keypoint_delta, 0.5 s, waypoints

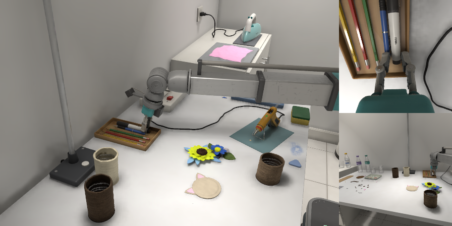R -74 582 940, -24 97 10, 41 1 91, 20. Camera 612, 1 49 87, 100 -2 0

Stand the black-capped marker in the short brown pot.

R505499497504501500504501500
